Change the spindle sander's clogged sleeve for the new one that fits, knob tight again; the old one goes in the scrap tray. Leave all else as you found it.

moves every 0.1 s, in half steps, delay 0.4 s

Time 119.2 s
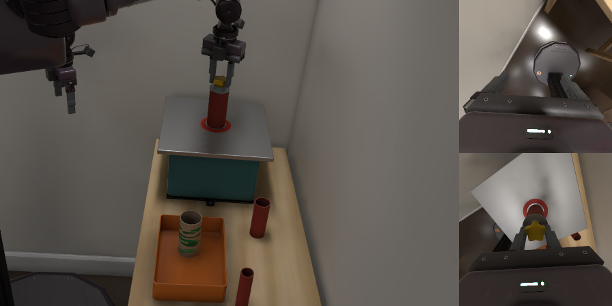C533 R509652570500600500592500461037e492560501 L394688584500600500555500417110e325625526

hold
hold
hold
hold
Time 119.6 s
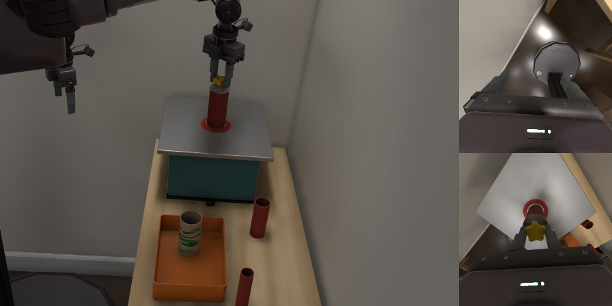C533 R509652570500600500577500436038e493560501 L393688584500600500555500417110e325625525

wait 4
R498496498500506500516
hold
hold
hold
R498498496
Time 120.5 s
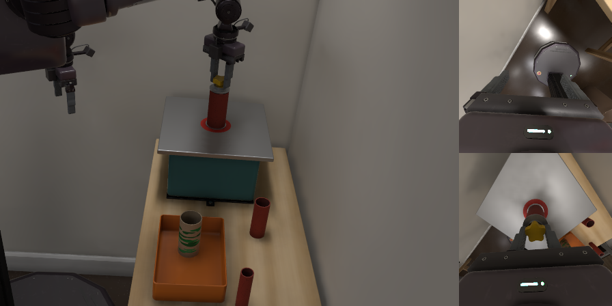C533 R509652570500600500576500436038e493560501 L394688584500600500555500416110e325625525

hold
R498492498500502500508
R498470498e496478500
R494448498500500500510e492460500
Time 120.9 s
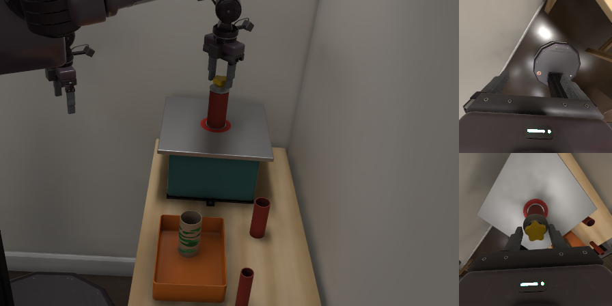C533 R508652570500600500575500434054e493560501 L393688584500600500555500416110e325625525

R478438503e486448500
R456440508500500500503e482448505
R428452515e480462513
R411466521500500500504e483480517
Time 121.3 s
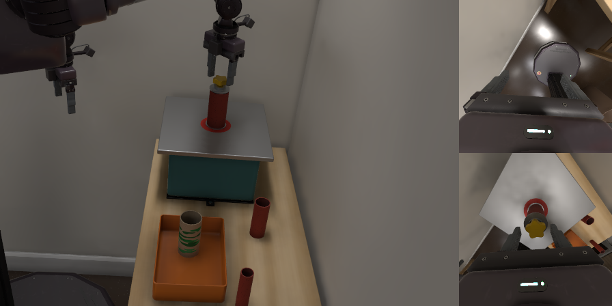C533 R508648570500600500575500433069e492558500 L394688584500600500555500416110e325625526

R407474523e475476523
R415478521e473474523
R434484512e479484519
R460490507
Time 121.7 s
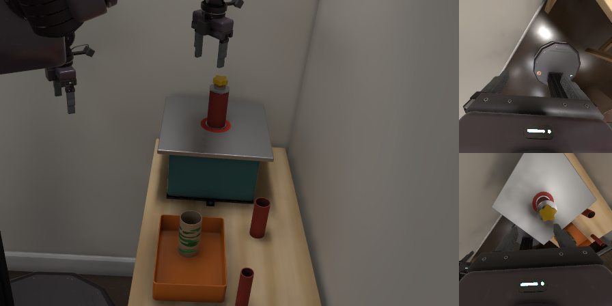C533 R494636574500600500575500433079e489547502 L393688584500600500555500417110e325625525

R484494503
hold
R500498496
hold
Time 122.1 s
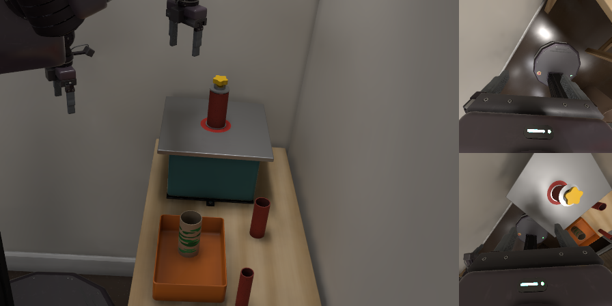C533 R480632578500600500575500433079e484543506 L393688584500600500555500417110e326625526

hold
hold
hold
hold
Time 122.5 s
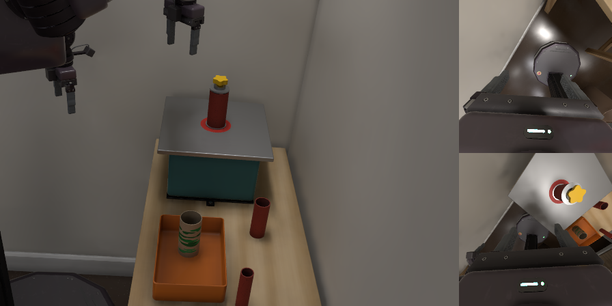C533 R480632578500600500575500433079e484543506 L394688584500600500555500416110e326625526

hold
hold
hold
hold
